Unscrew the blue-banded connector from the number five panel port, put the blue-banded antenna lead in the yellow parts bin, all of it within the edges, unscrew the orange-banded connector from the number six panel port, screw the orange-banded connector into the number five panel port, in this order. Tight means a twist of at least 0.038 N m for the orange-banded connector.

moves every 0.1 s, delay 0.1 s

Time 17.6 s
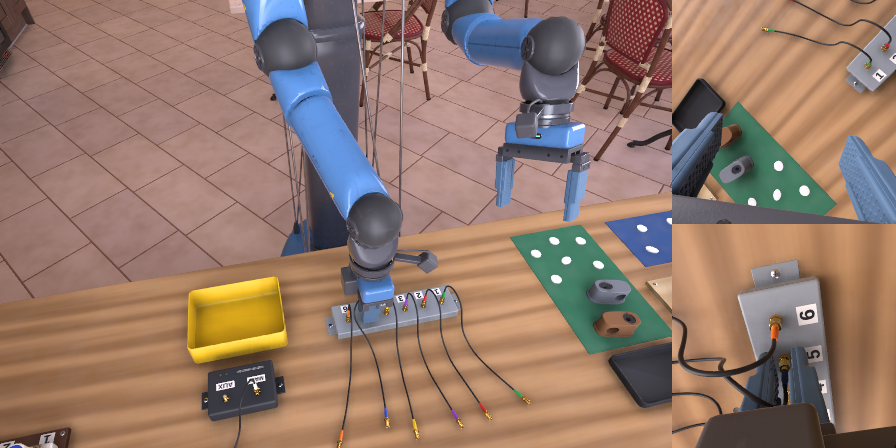C546 R514666356500600500479500598014e480576422 L577616370505591458434535567094e565583472

hold
hold
hold
hold
R501499500500490500497
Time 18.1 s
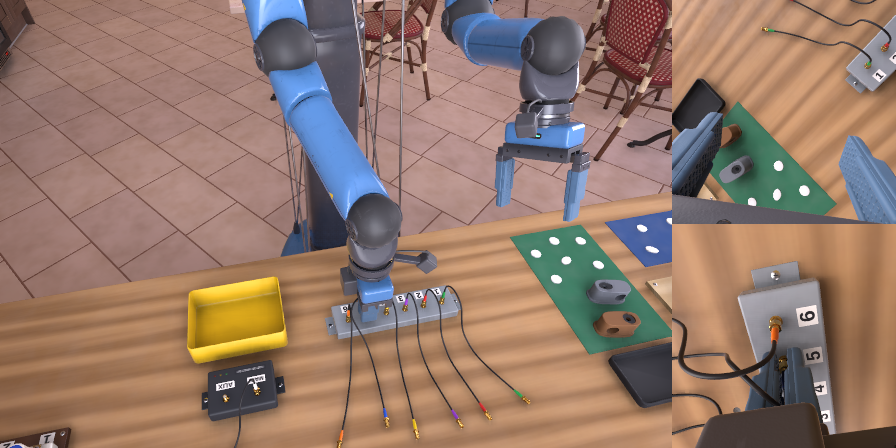C546 R514666356500600500479500598008e480576421 L577616370505591458435535567094e565583472

R501499500500474500500
R500499501500460500500
R500499501500451500500
R500499501500447500500
R500499501500446500500
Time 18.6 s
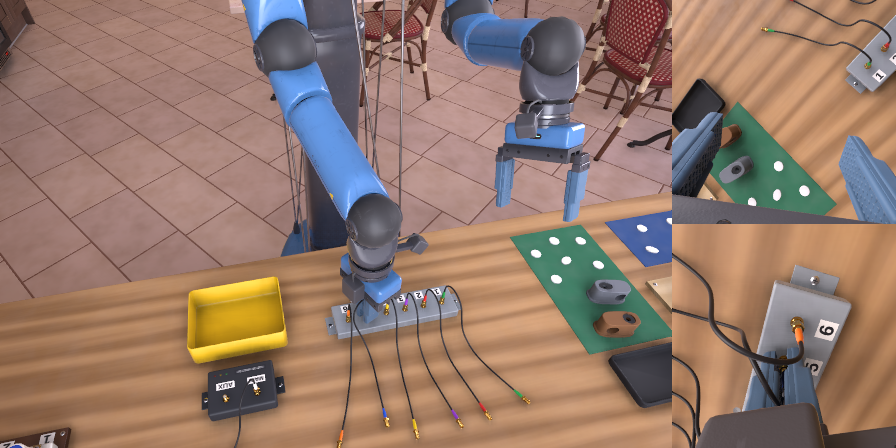C546 R514666356500600500430500572008e480576421 L577616370505591458435535567094e565583472

R500499501500446500500
R500499501500446500500
R500499501500446500500
R500499501500445500500
R500499501500445500500
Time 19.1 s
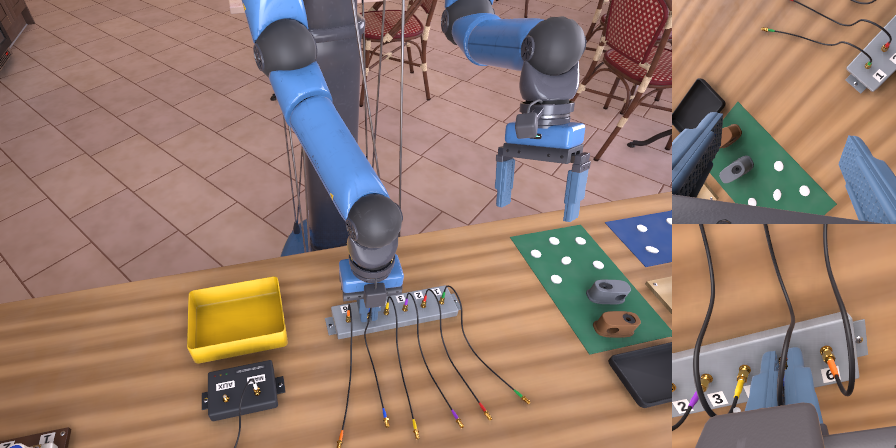C546 R514666356500600500403500476008e480576421 L577616370505591458434535567094e565583472

R500499501500446500500
R499499501500446500500
R499499501499446500500
R499499501499449500500
R499499500500454501500
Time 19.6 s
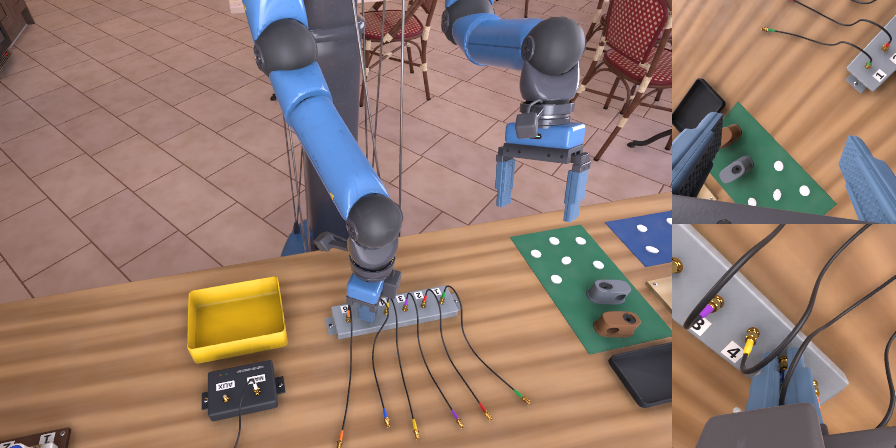C546 R514666356501600500473500404008e480576422 L577617370505591458434535567094e565583472

R499500500500468501500
R499500500500486500500
hold
R499500500500500500500
hold
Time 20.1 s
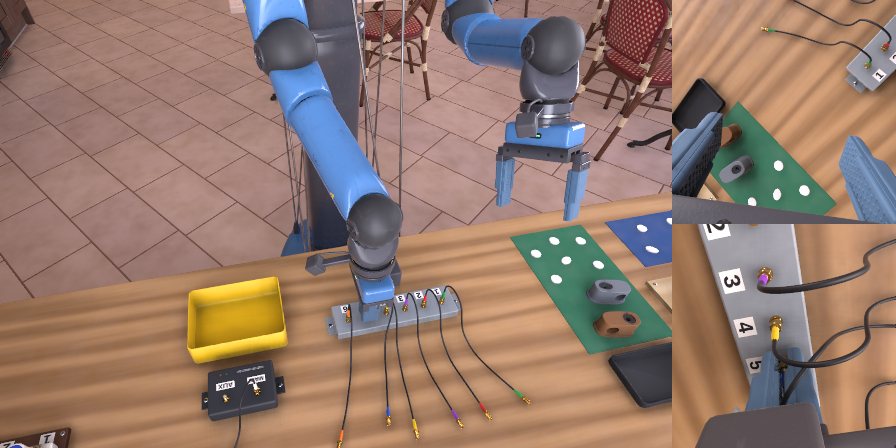C546 R514666356500600500521500402008e480576421 L577616370505591458434535567094e565583472

R499500500500500500506
hold
hold
hold
hold
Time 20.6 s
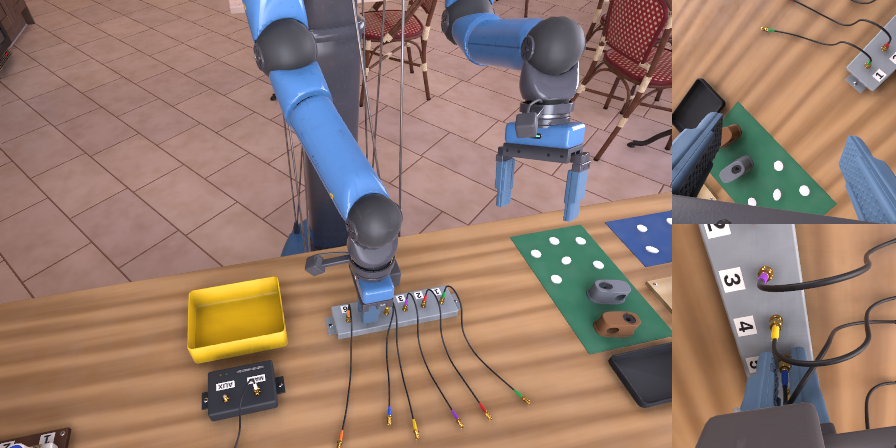C546 R514666356500600500521500402014e480576421 L577616370505591458435535567094e565583472

R500499500500511500500
R500499500500528500500
R500499500500542500500
R501500500500550500500
R501500501500553500500
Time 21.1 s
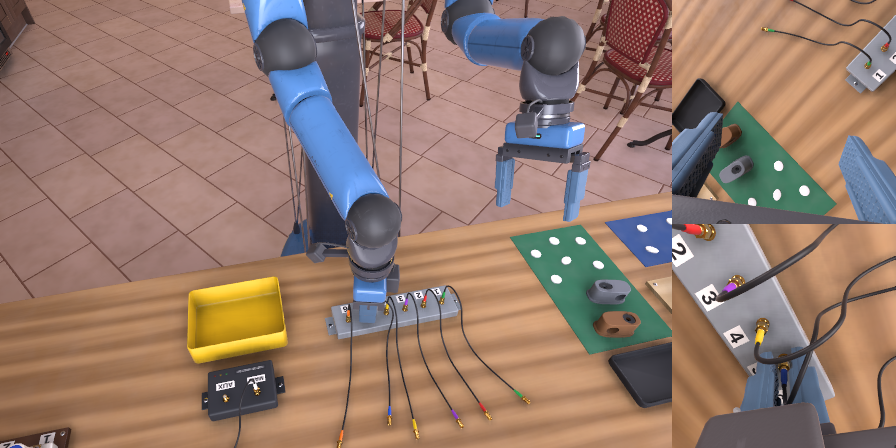C546 R514666356500600500483500401014e480576421 L577616370505591458434535567094e565583472

R500499500500554500500
R499500500500554500500
R500500500500554500500
R500500500500554500500
R500499500500554500500
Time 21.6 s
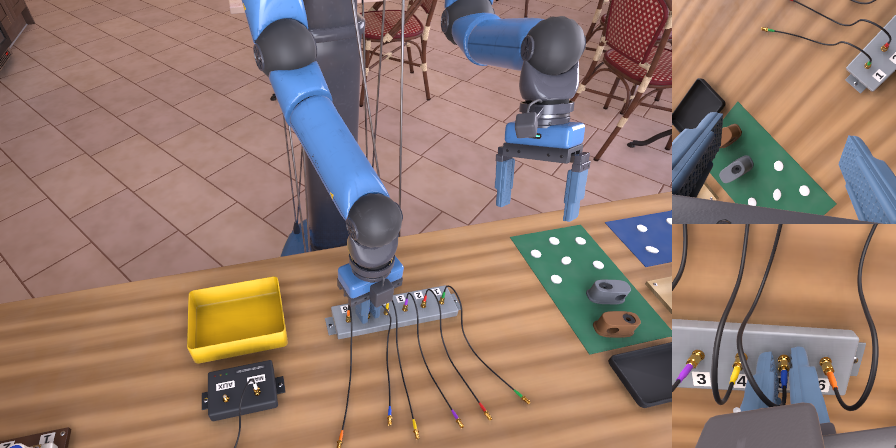C546 R514666356500600500407500464014e480576422 L577616370505591458434535567094e565583472

R500499500500554500500
R500500501500555499500
R500500500500554499500
R500500500500554500500
R500499500500551500500
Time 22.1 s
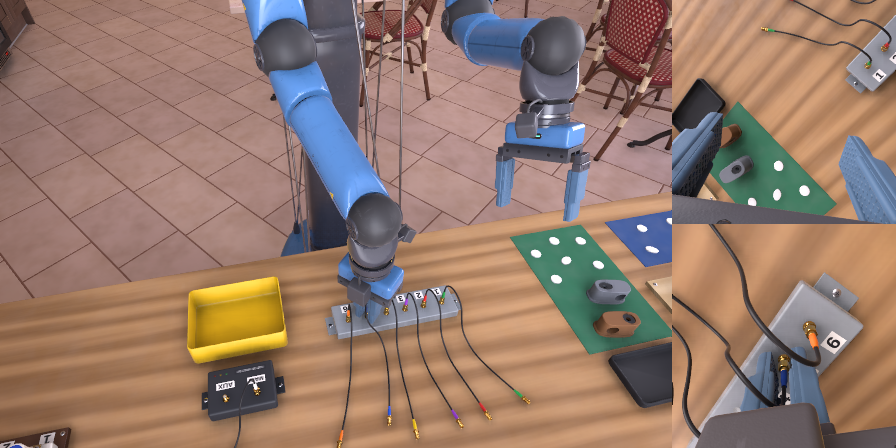C546 R514666356500600500422500563014e480576422 L577616370505591458434535567094e565583472

R500500501500545500500
R500500500500531500500
R500499500500513500500
hold
hold
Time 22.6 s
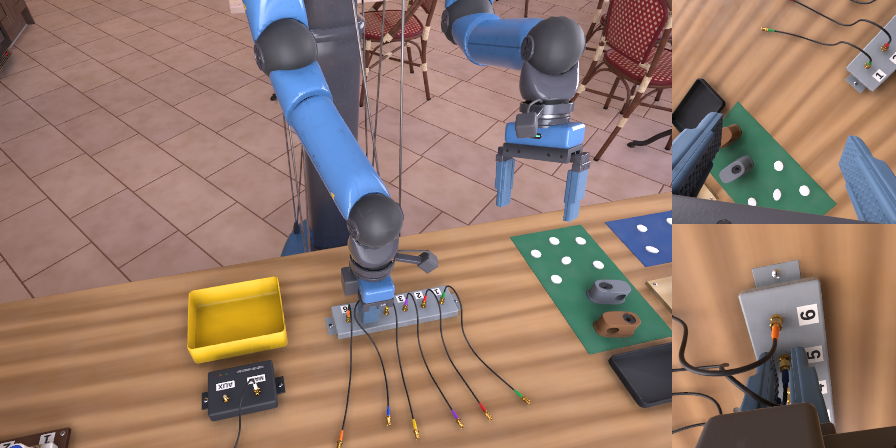C546 R514666356500600500479500598014e480576421 L577616370505591458434535567094e565583472

R500500500
R500500500500500500493
hold
hold
hold
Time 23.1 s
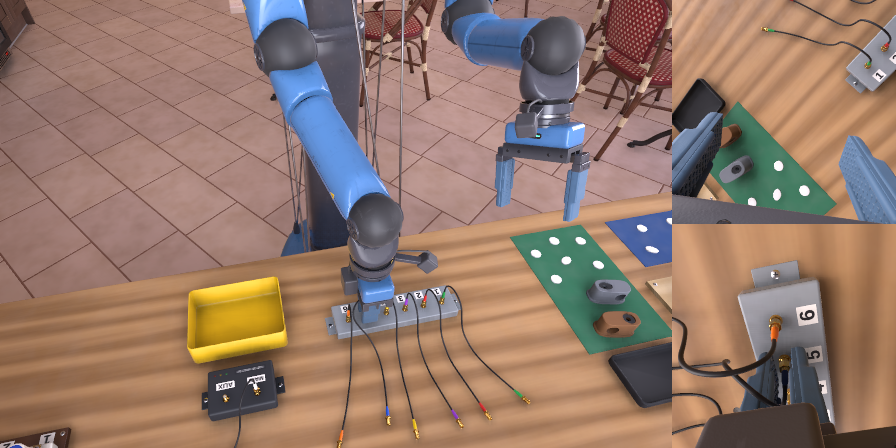C546 R514666356500600500479500598014e480576421 L577616370505591458434535567094e565583472

hold
hold
R500500500500499500497
R500500500500486500504
R500500500500469500500
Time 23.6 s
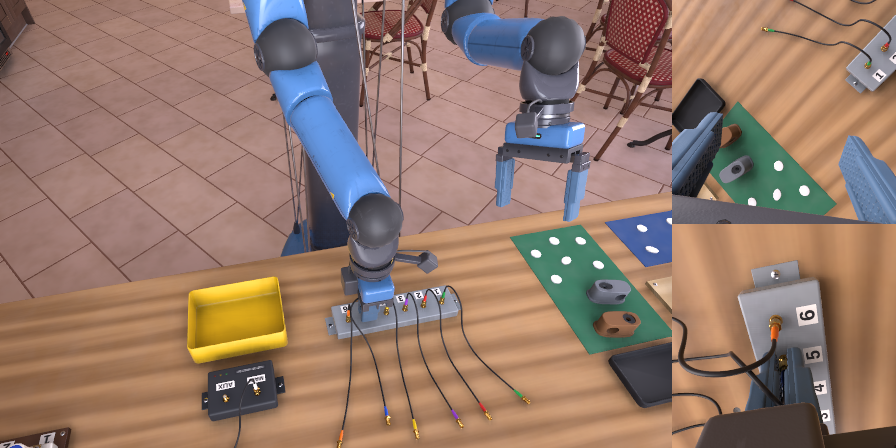C546 R514666356500600500479500598008e480576421 L577616370505591458434535567094e565583472

R500500500500456500500
R500500500500449500500
R500500500500447500500
R500500500500446500500
R500500500500446500500
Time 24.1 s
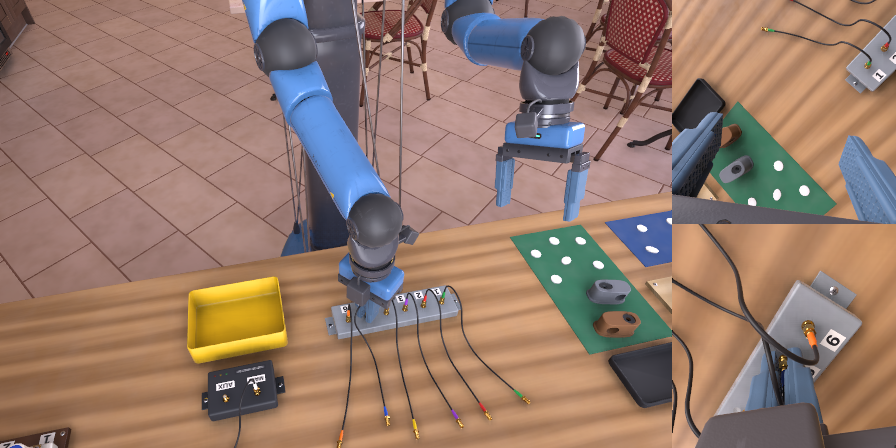C546 R514666356500600500414500550008e480576421 L577616370505591458434535567094e565583472

R500500500500446500500
R500500500500446500500
R500500500500446500500
R500500500500446500500
R500500500500445500500
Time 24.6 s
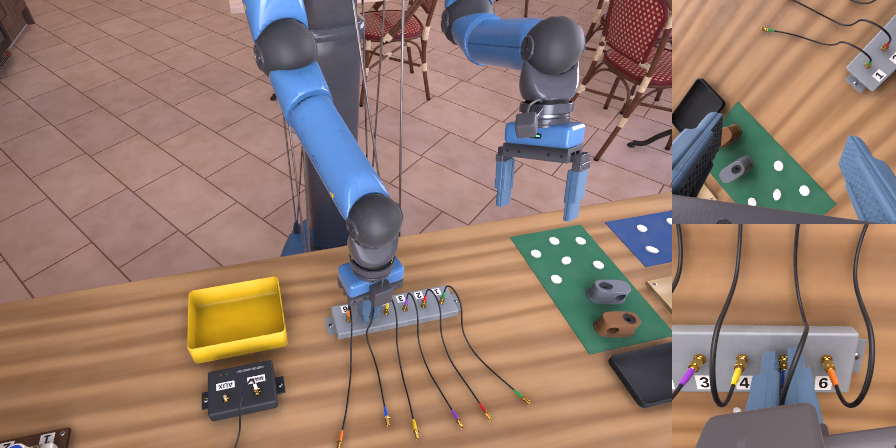C546 R514666356500600500413500451008e480576421 L577616370505591458434535567094e565583472

R500500500500445500500
R500500500500446500500
R500500500500451500500
R500500500499457500500
R500500500499473500500
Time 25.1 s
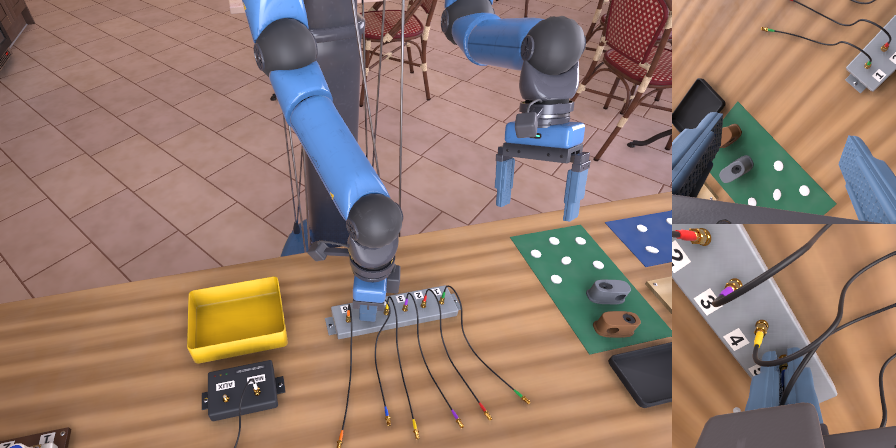C546 R514666356500600500497500400008e480576421 L577616370505591458434535567094e565583472

R500500500500490500500
hold
hold
hold
hold
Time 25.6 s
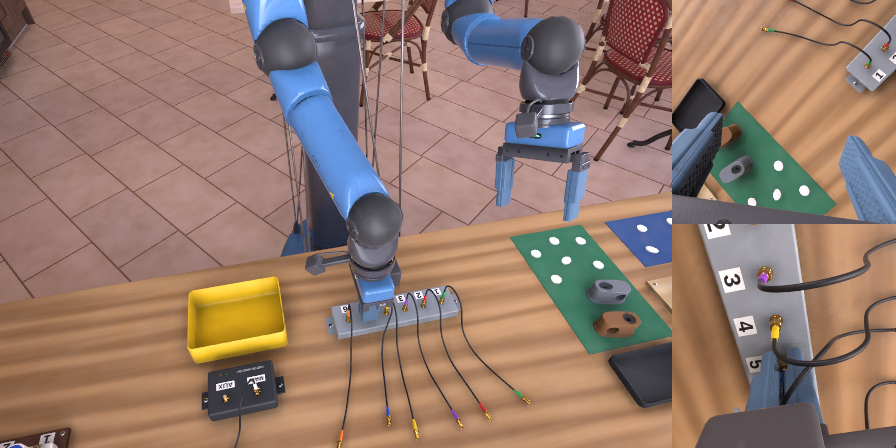C546 R514666356500600500521500402008e480576421 L577616370505591458434535567094e565583472

hold
R500501500
hold
hold
hold
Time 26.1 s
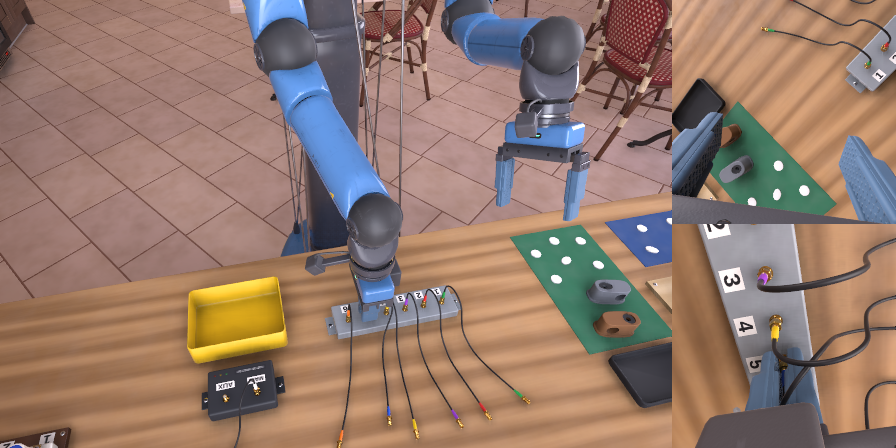C546 R514666356500600500521500402008e480576421 L577616370505590458435535567094e565583472

R500501500500500500510
R500501500500500500506
hold
hold
R500499500500508500500
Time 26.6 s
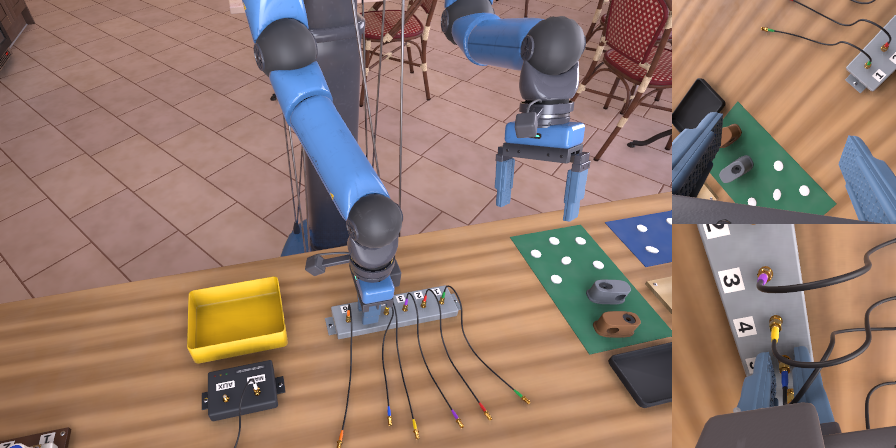C546 R514666356500600500521500402018e480576421 L577616370505591458434535567094e565583472

R500499501500524500500
R500500501500539500500
R500500500500548500500
R500500500500553500500
R500500500500554500500
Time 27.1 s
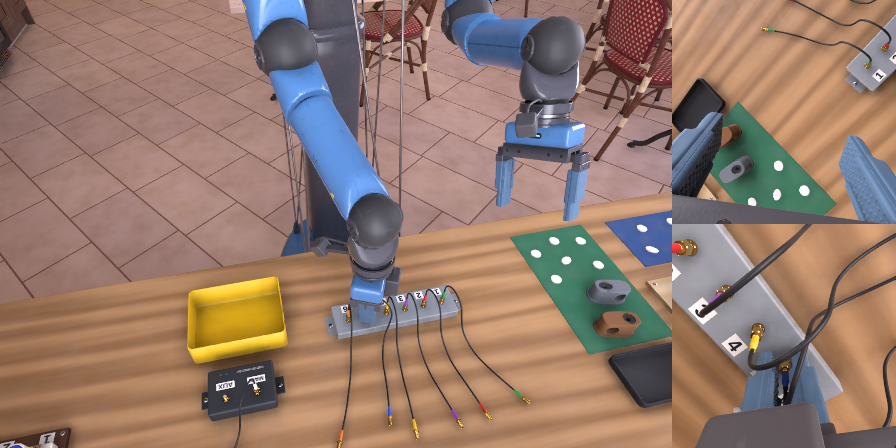C546 R514666356500600500468500405014e480576421 L577616370505591458434535567094e565583472

R500500500500554500500
R500499500500554500500
R500499500500554500500
R500500501500555499500
R500500501500555499500
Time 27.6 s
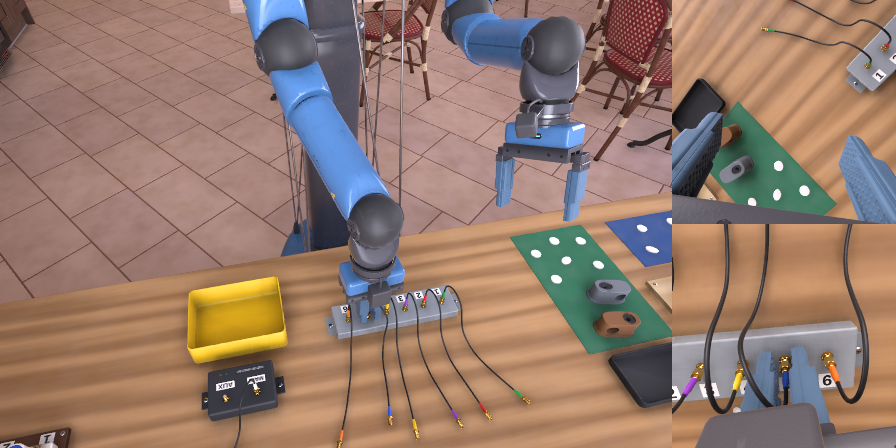C546 R514666356500600500402500480014e481576421 L577616370505591458434535567094e565583472

R499500500500554500500
R500499499500554500500
R500499500500554500500
R500500500500552500500
R500500501500546500500
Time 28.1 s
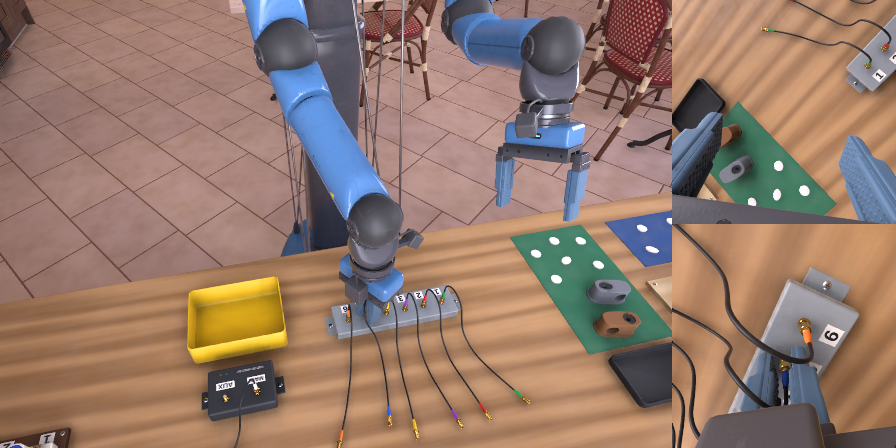C546 R514666356500600500442500581014e481576421 L577616370505591458434535567094e565583472

R500500500500534500500
R500500500500516500500
hold
hold
R500500501500500500500
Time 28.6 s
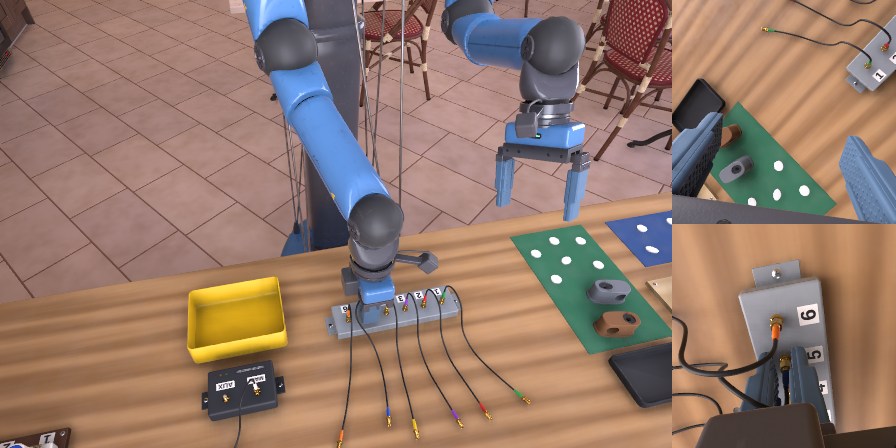C546 R514666356500600500479500598014e481576421 L577616370505591458434535567094e565583472

R500500501500500500493
hold
hold
hold
hold
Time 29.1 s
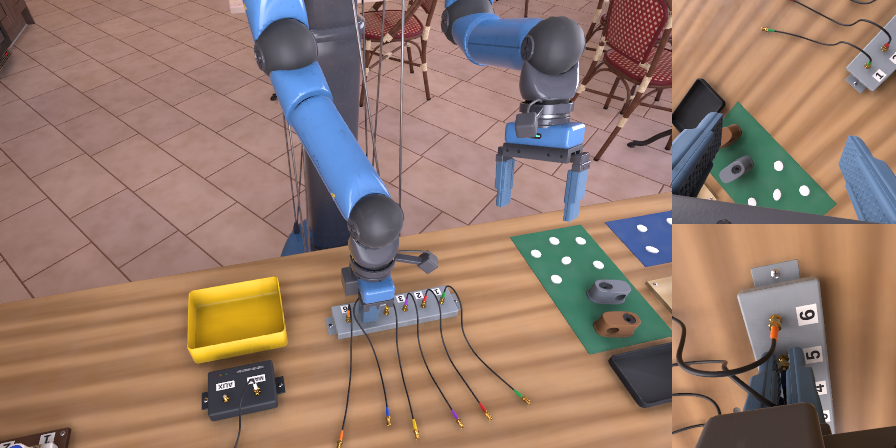C546 R514666356500600500479500598008e481576421 L577616370505591458434535567094e565583472

hold
R500499500500496500497
R500499500500481500500
R500499500500465500500
R500499500500454500500
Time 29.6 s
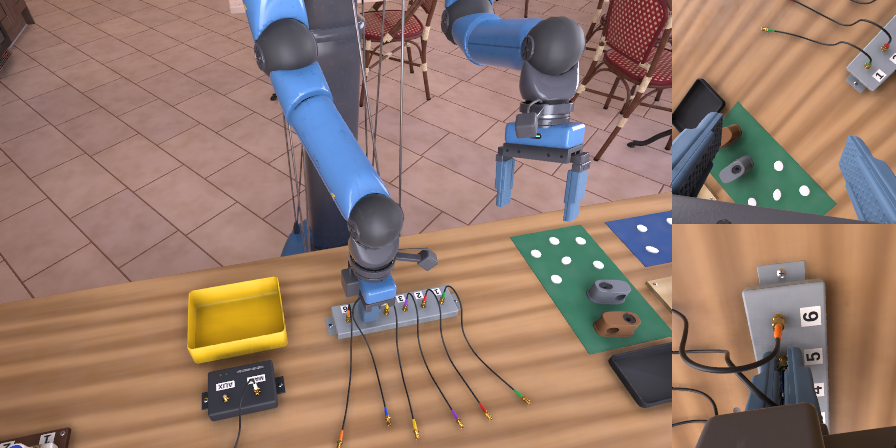C546 R514666356500600500466500594008e481576421 L577616370505591458434535567094e565583472

R500499500500448500500
R500499500500446500500
R500499500500446500500
R500499500500446500500
R500499500500446500500
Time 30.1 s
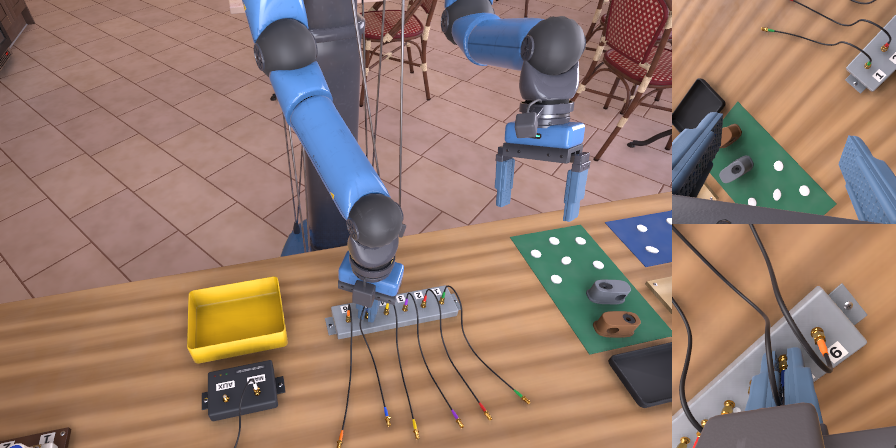C546 R514666356500600500403500525008e480576422 L577616370505591458435535567094e565583472

R500499500500446500500
R500499500500446500500
R500499500500446500500
R500499500500446500500
R500499500500445500500
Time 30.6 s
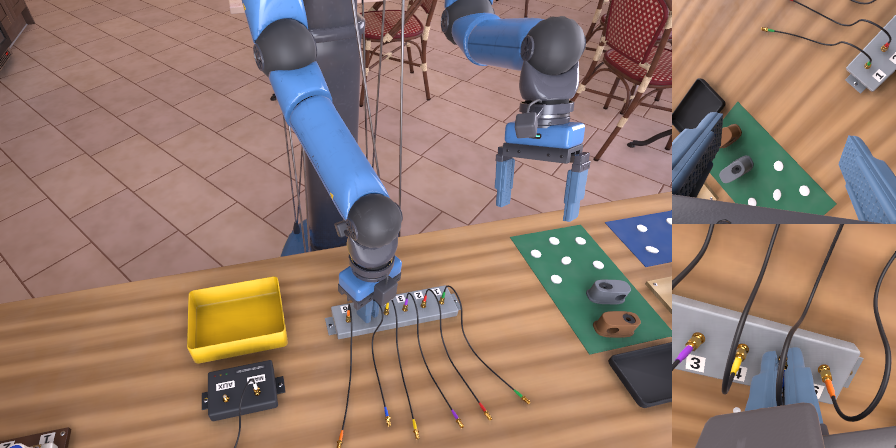C546 R514666356500600500430500429008e480576421 L577616370505591458435535567094e565583472

R501499500500447500500
R501499500500452500500
R501499500500461500500
R501499500500478500500
hold
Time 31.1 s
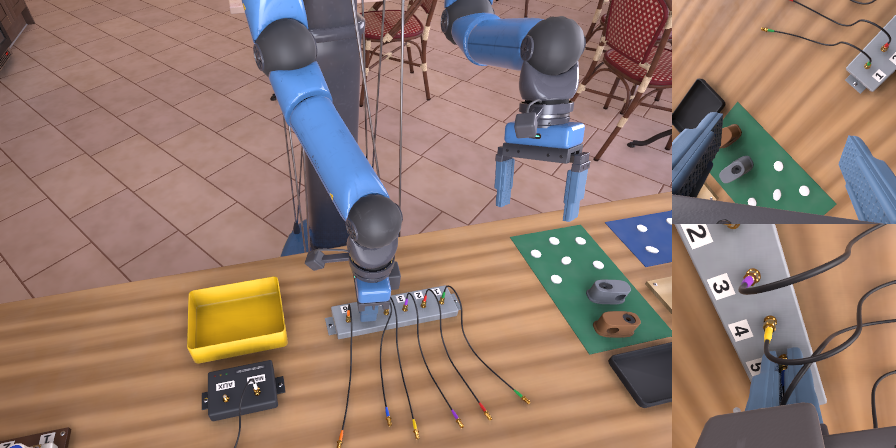C546 R514666356500600500515500401008e480576421 L577616370505591458435535567094e565583472

hold
hold
R500499500500500500506
hold
hold
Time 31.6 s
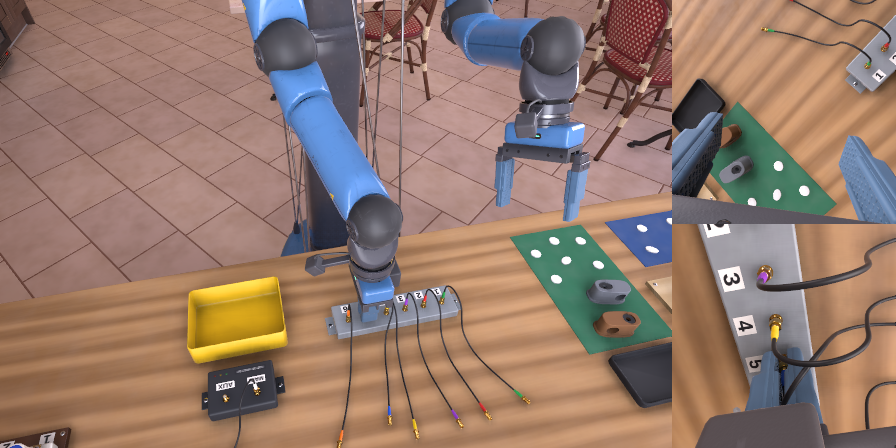C546 R514666356500600500522500402008e481576421 L577616370505591458435535567094e565583472

hold
R500500501500502500500
R500500501500515500500
R500500501500531500500
R500500500500543500500
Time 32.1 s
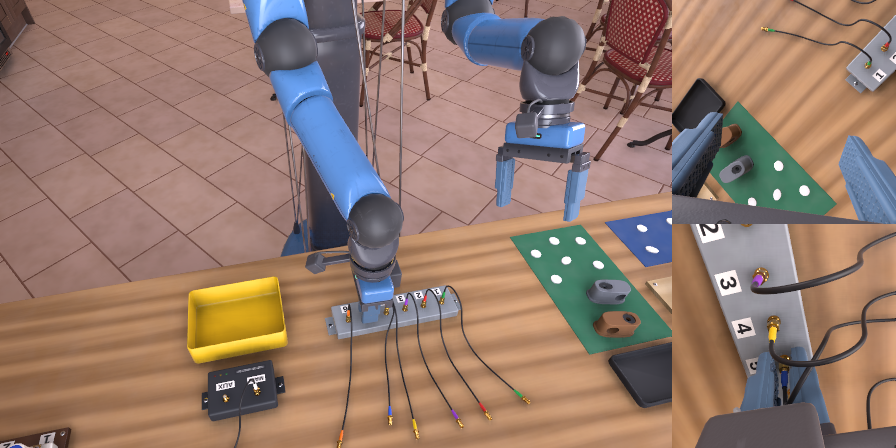C546 R514666356500600500512500401014e481576421 L577616370505591458434535567094e565583472

R500500500500551500500
R500500500500554500500
R500500501500554500500
R500500501500554500500
R499500500500554500500
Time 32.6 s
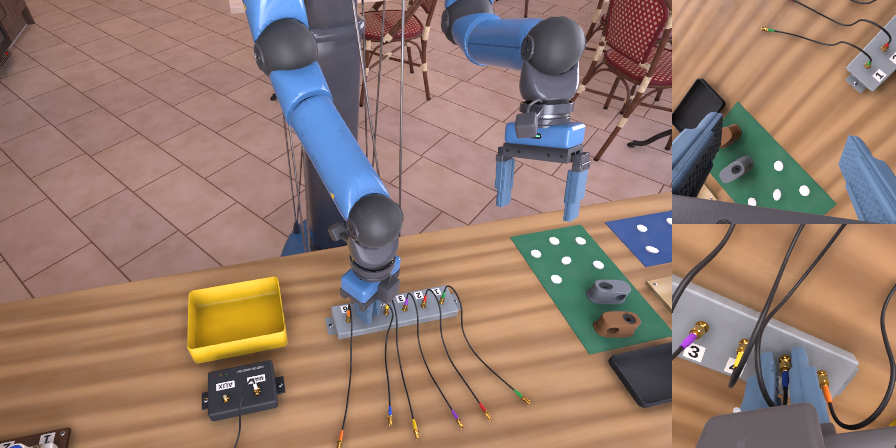C546 R514666356500600500426500433014e480576421 L577616370505591458434535567094e565583472

R499499500500554500500
R500499500500554500500
R500500500500554500500
R500500500500554499500
R500500500500555499500
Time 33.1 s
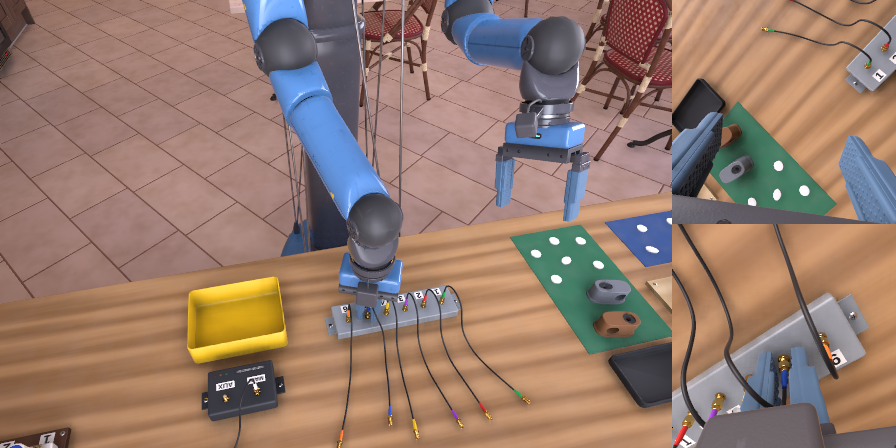C546 R514666356500600500405500530014e480576421 L577616370505591458434535567094e565583472

R500499500500554500500
R500499500500549500500
R500500500500543500500
R500500500500528500500
hold
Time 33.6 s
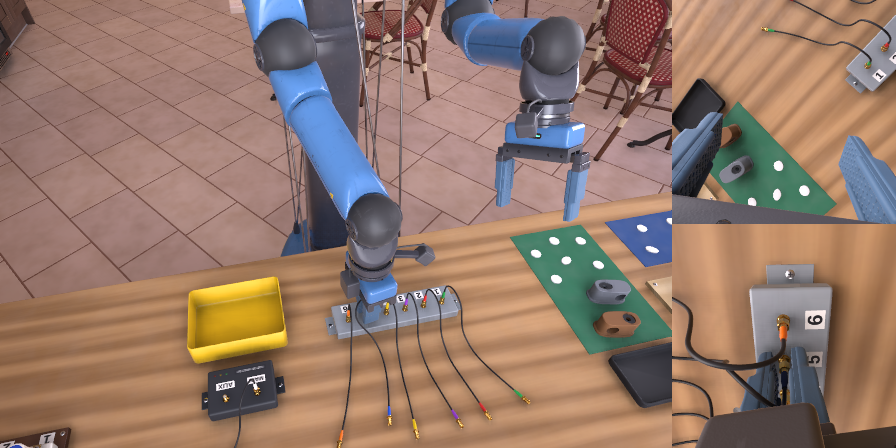C546 R514666356500600500470500595014e480576421 L577616370505591458434535567094e565583472

hold
hold
R500500501500500500493
hold
hold
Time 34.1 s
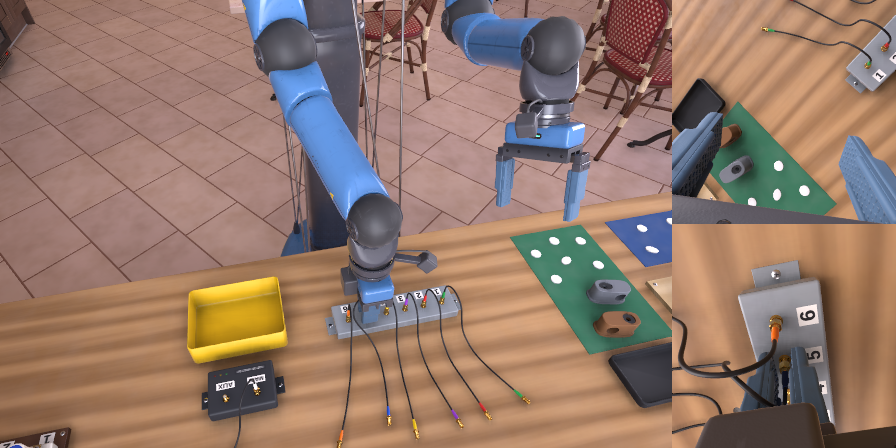C546 R514666356500600500479500598014e480576422 L577616370505591458434535567094e565583472

hold
hold
hold
R500499500500498500497
R500499500500484500500
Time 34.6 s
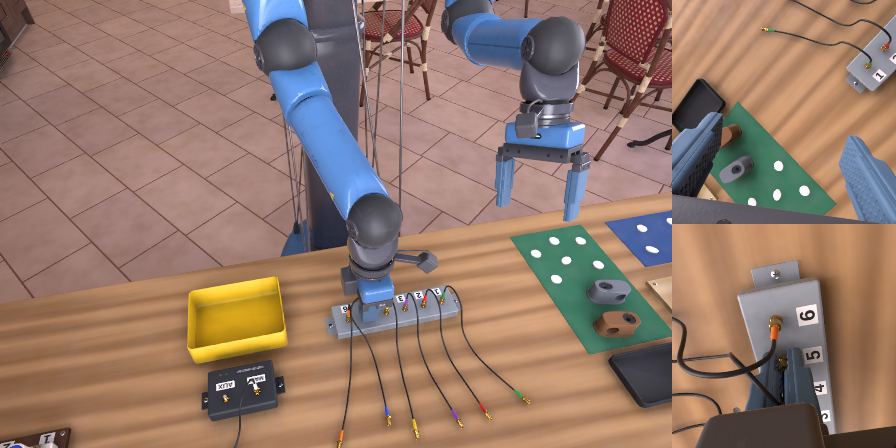C546 R514666356500600500479500598008e480576422 L577616370505591458434535567094e565583472

R500499500500468500500
R500499500500456500500
R500499500500449500500
R500499500500446500500
R500499500500446500500
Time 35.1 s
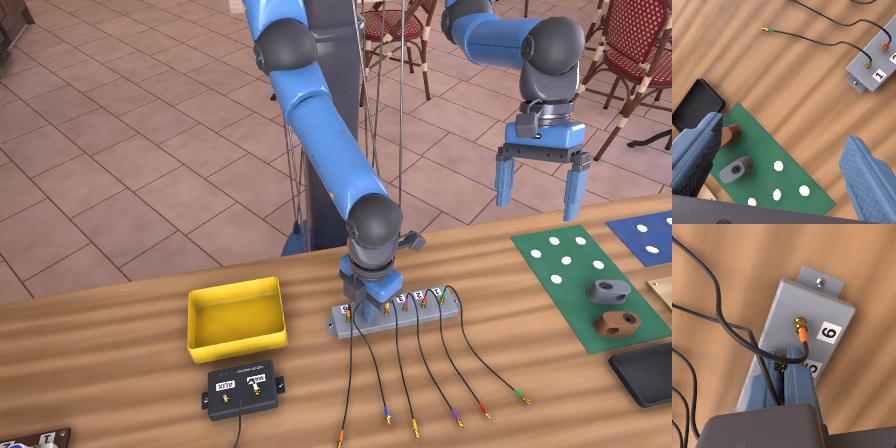C546 R514666356500600500425500566008e480576421 L577616370505591458434535567094e565583472

R500499500500446500500
R500499500500446500500
R500499500500446500500
R500499500500445500500
R500499500500445500500
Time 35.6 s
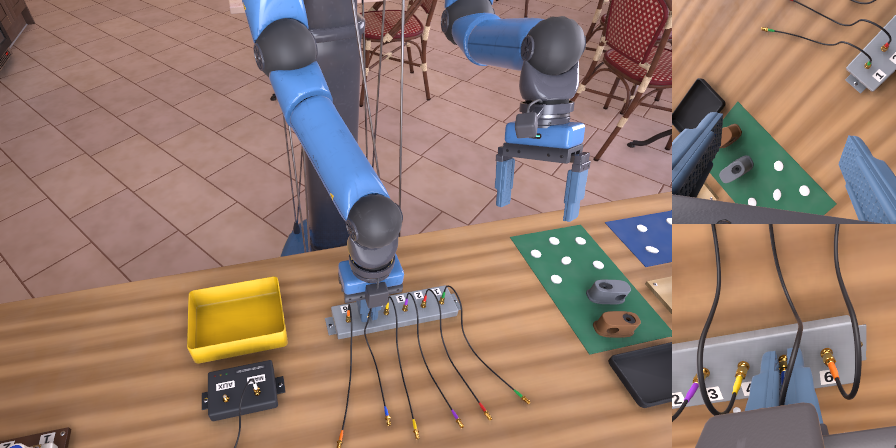C546 R514666356500600500405500468008e480576421 L577616370505591458434535567094e565583472

R500499500499446500500
R500499500499446500500
R500499501500446500500
R500499501500451500500
R500499501500459500500
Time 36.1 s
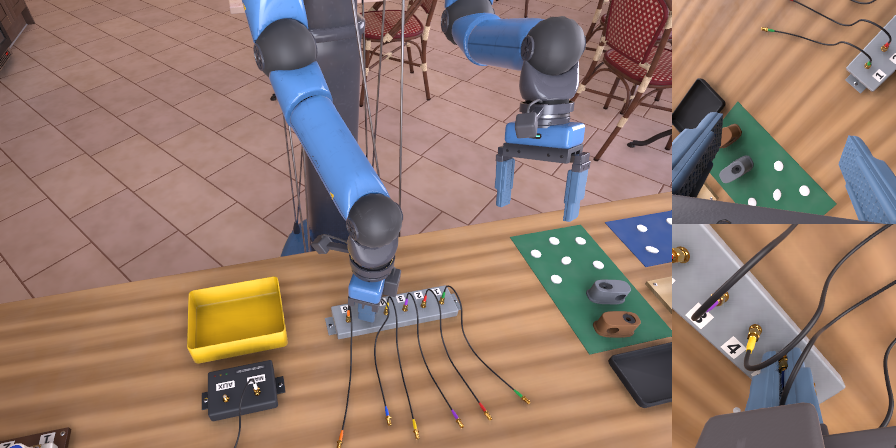C546 R514666356500600500481500402008e480576421 L577616370505591458435535567094e565583472

R500499500500475500500
R500499500500491500500
hold
hold
hold
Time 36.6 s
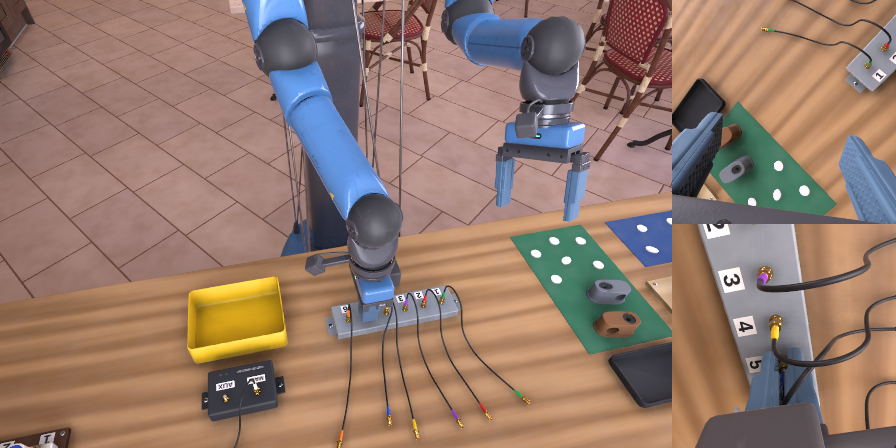C546 R514666356500600500521500402008e480576421 L577616370505591458434535567094e565583472

hold
R500498501
hold
hold
hold
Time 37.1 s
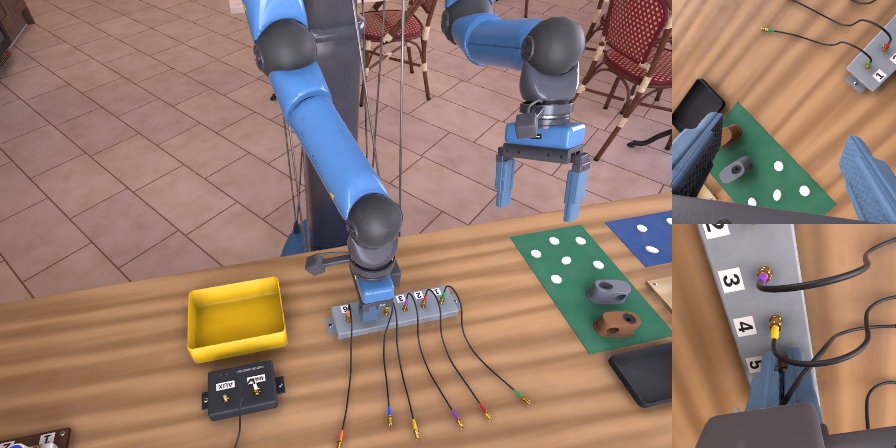C546 R514666356500600500521500402008e480576422 L577617370505591458434535567094e565583472

hold
R500498501500500500506
hold
hold
hold
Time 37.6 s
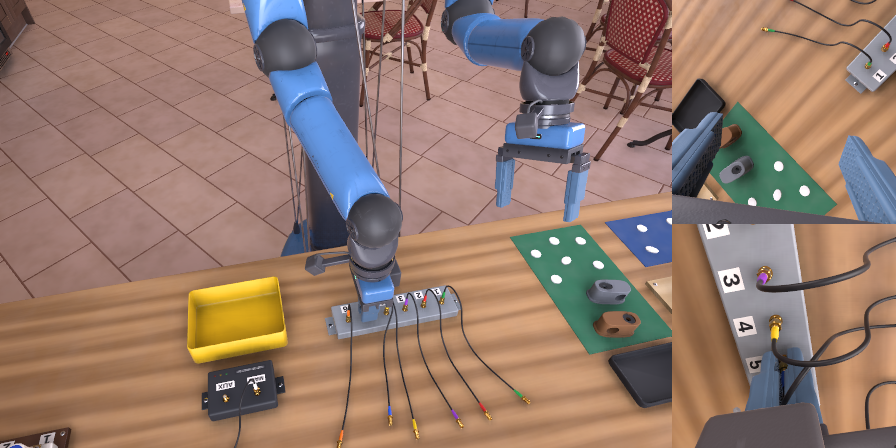C546 R514666356500600500521500402010e480576422 L577617370505591458434535567094e565583472

R500500500500504500500
R500500500500519500500
R500500500500535500500
R500500500500546500500
R500500500500552500500
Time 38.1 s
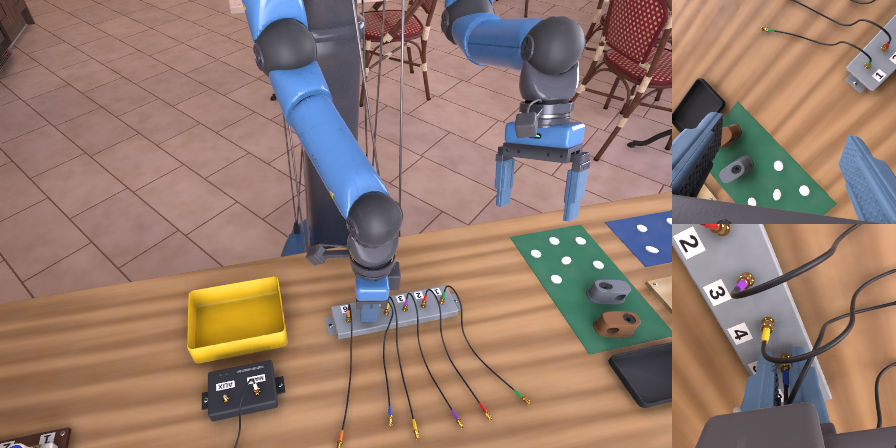C546 R514665356500600500492500400014e480576422 L577616370505591458434535567094e565583472

R500500500500553500500
R500499500500554500500
R500499500500554500500
R500500501501554500500
R500500500500555500500
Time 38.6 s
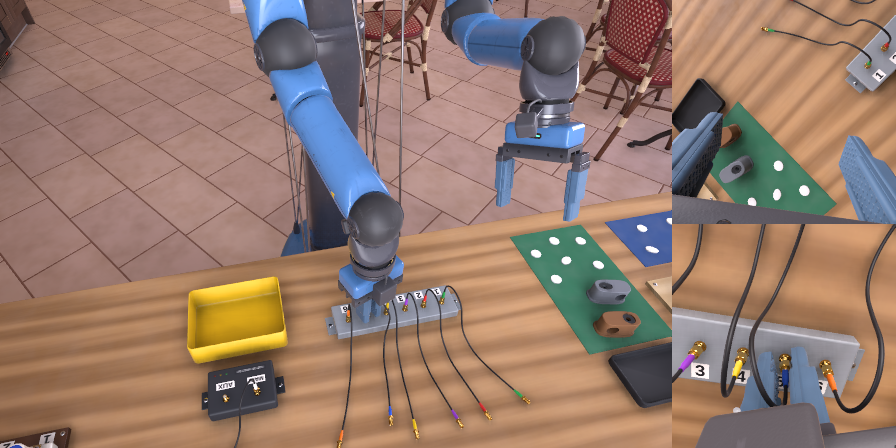C546 R514665356500600500411500455014e480576422 L577616370505591458434535567094e565583472

R500500500500554500500
R500500501500554499500
R499499500500554500500
R499499500500554500500
R500500500500553500500
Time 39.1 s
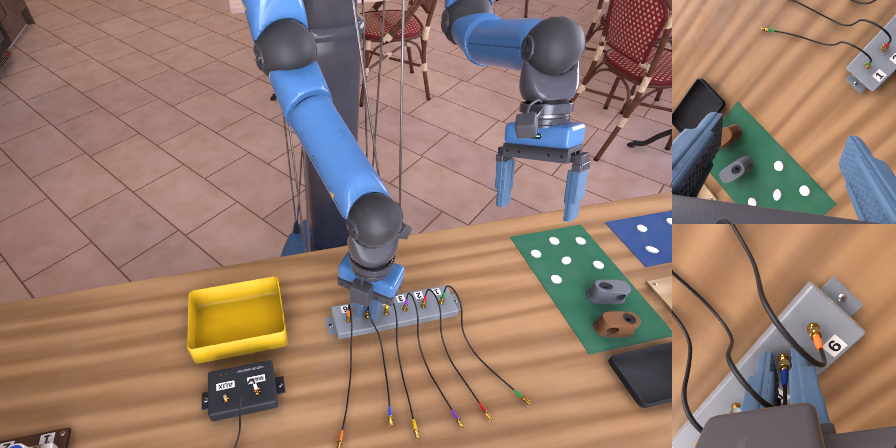C546 R514666356500600500416500554014e480576422 L577616370505591458434535567094e565583472

R500500500500548500500
R500499500500539500500
R500500501500522500500
R500500500500507500500
hold
